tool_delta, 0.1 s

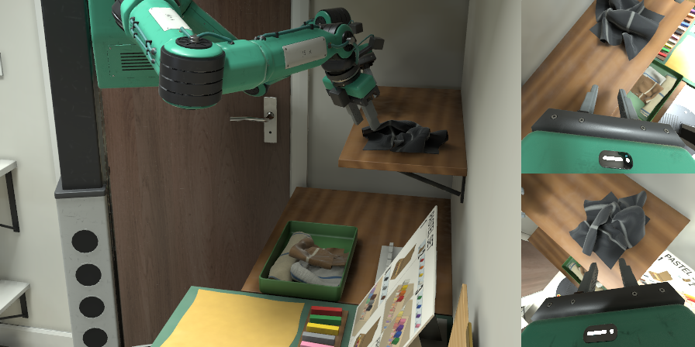R 220 423 1436, 41 86 30, 59 0 -81, 40. L 256 431 1680, 37 78 -50, -92 27 -27, 38. Base. Camera 1629, 0 35 94, 100 1 0

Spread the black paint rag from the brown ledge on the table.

R500501505 L513505510497503496500 B500500500
